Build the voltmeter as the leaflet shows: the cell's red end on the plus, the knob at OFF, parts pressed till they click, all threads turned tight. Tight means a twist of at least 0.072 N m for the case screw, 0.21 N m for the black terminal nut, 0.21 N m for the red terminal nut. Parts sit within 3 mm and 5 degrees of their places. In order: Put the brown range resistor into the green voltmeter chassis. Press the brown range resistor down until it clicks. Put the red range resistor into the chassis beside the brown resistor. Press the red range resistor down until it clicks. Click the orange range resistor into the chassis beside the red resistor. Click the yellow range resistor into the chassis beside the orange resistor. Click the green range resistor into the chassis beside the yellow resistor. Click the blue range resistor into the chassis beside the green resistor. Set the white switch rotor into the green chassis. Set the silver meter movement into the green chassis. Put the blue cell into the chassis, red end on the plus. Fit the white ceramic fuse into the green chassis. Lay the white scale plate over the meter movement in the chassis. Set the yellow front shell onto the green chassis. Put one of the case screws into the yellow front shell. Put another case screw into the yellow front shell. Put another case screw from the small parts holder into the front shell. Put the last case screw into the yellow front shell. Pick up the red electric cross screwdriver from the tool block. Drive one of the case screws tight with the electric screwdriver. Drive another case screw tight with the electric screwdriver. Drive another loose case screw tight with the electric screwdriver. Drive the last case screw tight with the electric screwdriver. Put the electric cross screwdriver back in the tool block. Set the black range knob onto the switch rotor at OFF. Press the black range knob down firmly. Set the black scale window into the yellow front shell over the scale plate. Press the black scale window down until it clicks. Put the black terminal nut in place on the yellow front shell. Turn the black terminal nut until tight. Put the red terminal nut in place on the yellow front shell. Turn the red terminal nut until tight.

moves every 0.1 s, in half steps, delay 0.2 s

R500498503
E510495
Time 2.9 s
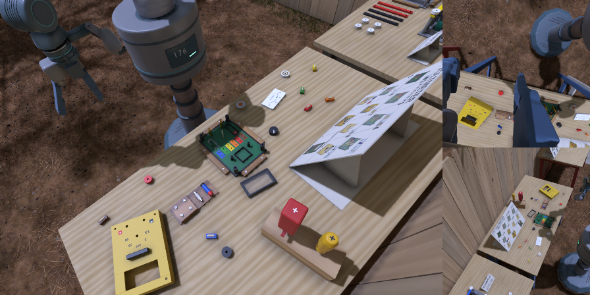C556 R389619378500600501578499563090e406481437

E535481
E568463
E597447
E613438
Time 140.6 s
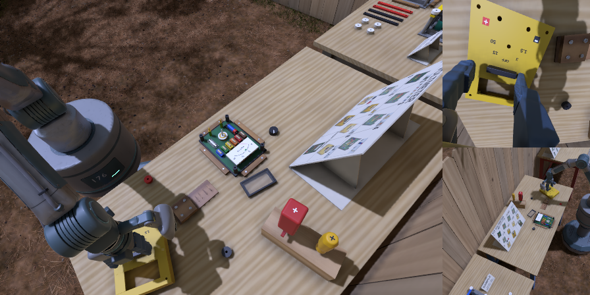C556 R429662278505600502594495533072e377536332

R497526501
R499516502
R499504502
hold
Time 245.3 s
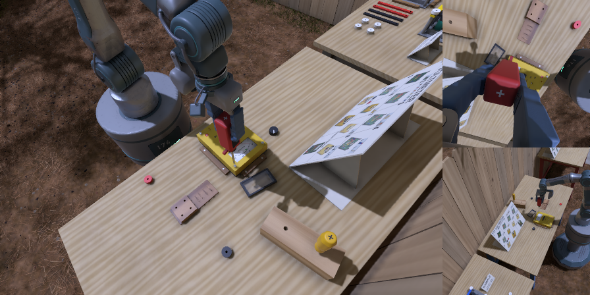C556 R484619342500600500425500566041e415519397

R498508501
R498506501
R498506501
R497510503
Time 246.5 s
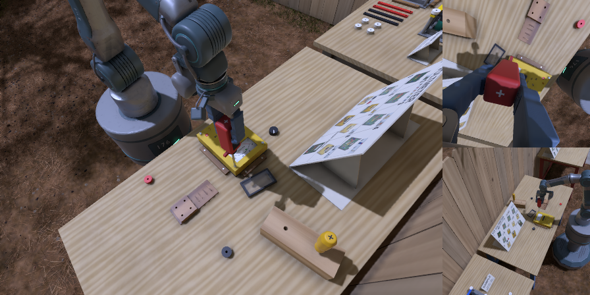C556 R484622341501600499425501566041e416519396

hold
hold
hold
hold
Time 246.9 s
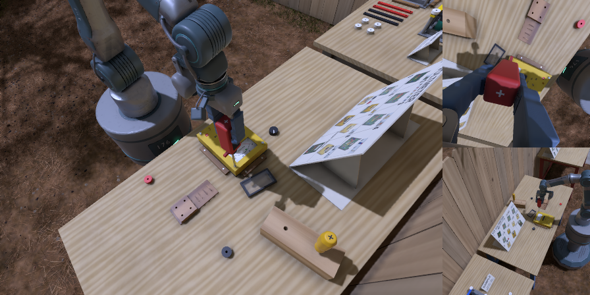C556 R484622341501600499425501566041e416519396

hold
hold
hold
hold
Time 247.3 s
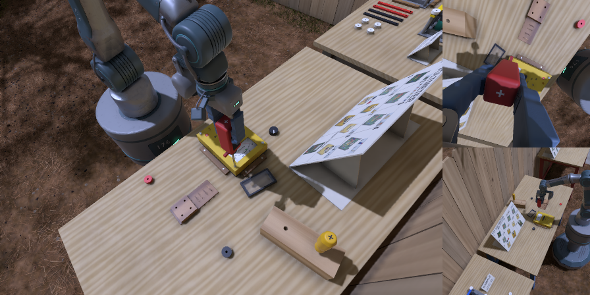C556 R484622341501600499425501566041e416519396

hold
hold
hold
hold
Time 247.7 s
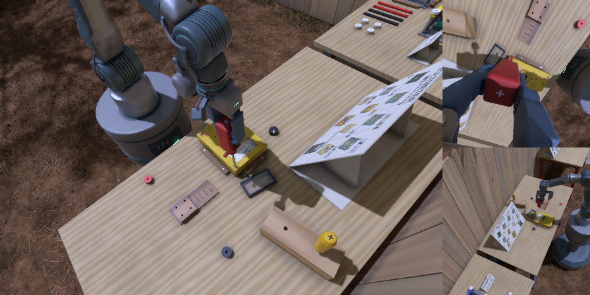C556 R484622341501600499425501566041e416519396

hold
hold
hold
hold
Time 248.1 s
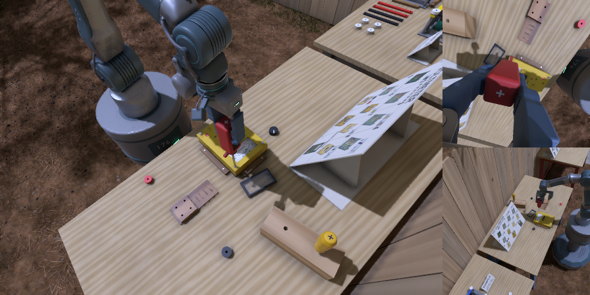C556 R484622341501600499425501566041e416519396

hold
hold
hold
hold
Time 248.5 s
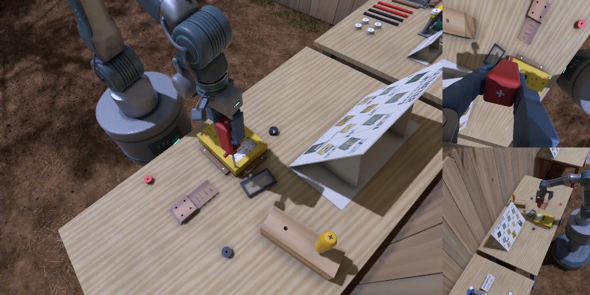C556 R484622341501600499425501566041e416519396

hold
hold
hold
hold
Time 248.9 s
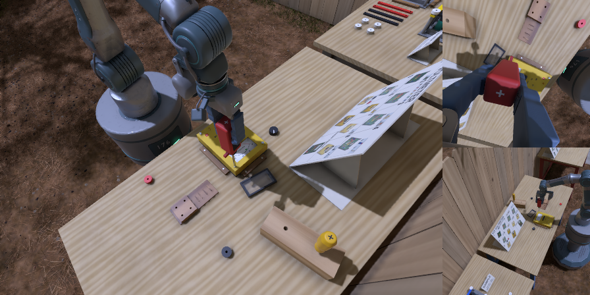C556 R484622341501600499425501566041e416519396

hold
hold
R498506501
hold
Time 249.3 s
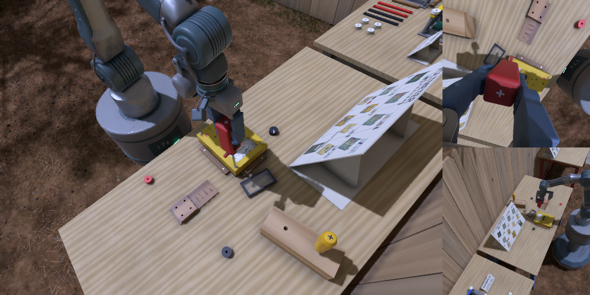C556 R484622341500600499424501565041e416519396

hold
hold
hold
hold
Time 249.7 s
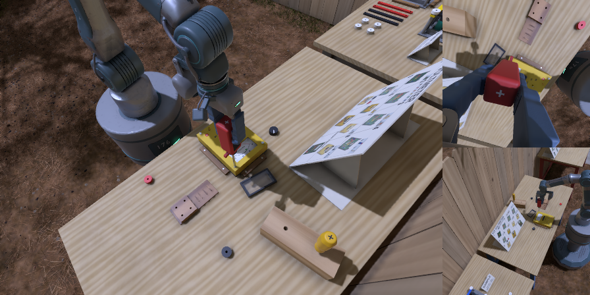C556 R484622341500600499423501564041e416519396

hold
R496502501503498500500
R496498501503492500500
R496496501
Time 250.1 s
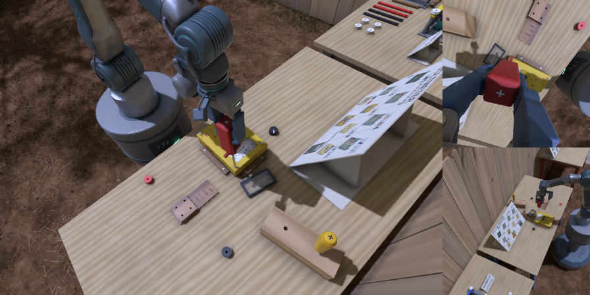C556 R484622341500600499423501563041e416519396

R497494502
R497492502
R497484502
R496466505
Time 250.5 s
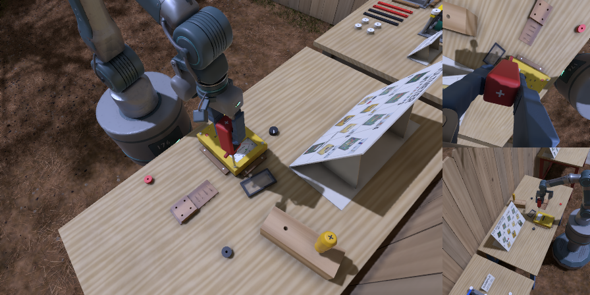C556 R484622341500600499421500561041e416519396

R491452512500504500500
R468460543499524498500
R442478577499544498500
R428490599499558499500
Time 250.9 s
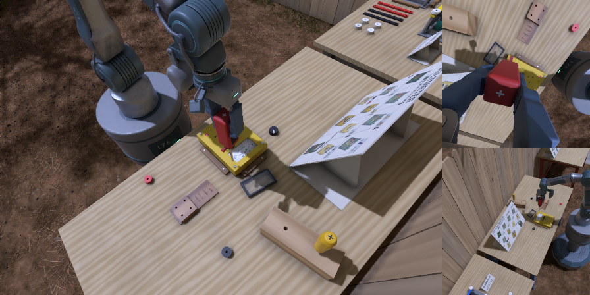C556 R481615345500600500426500567041e411517401

R428496602500564500500
R429500597502564501500
R434504592504558502500
R448510570504540501500
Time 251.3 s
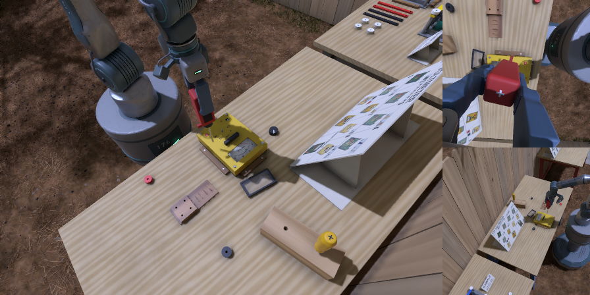C556 R466614367500600498464502593041e391516416

R467516545501524502500
R486512520
R495502505
hold
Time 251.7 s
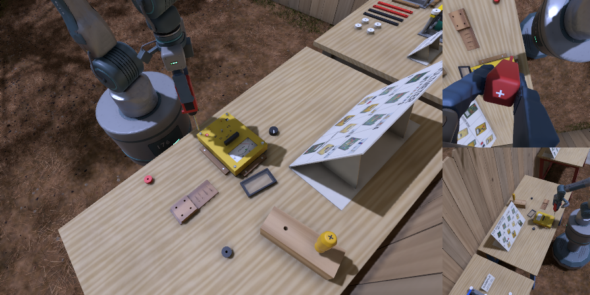C556 R458618377498600499485500599041e382517420

hold
R500484502498500498500
R502476502
R502492502
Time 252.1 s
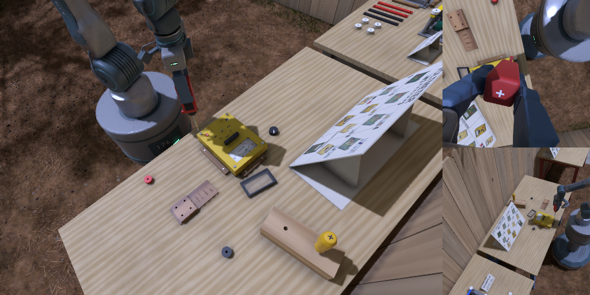C556 R458616377499600499485500599041e382517420

R502514500500500498500
R502514500
hold
hold
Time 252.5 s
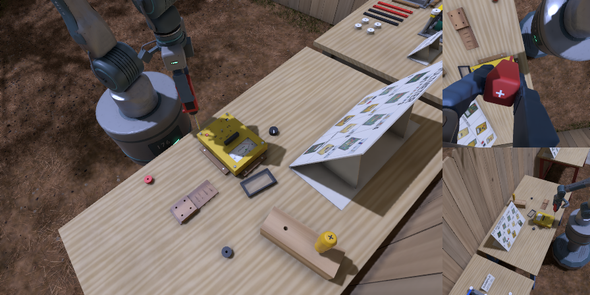C556 R459618377499600500485500599041e382517420

R498498500
R496504499
R496506499
R498506502
R498508502
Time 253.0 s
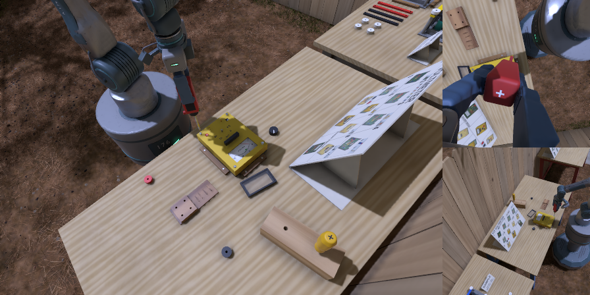C556 R458619377500600500485500599041e383517420

R498508502
R498506502
R498510502
R498516500
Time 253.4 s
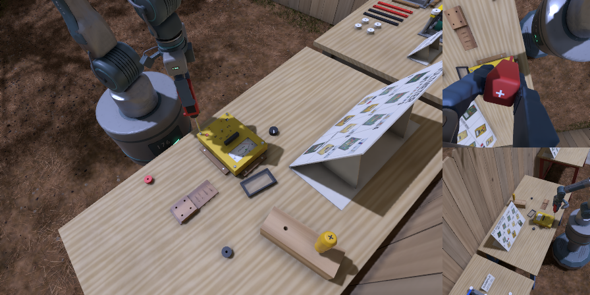C556 R458621377500600499485501599041e383517420

R498520500
hold
hold
hold
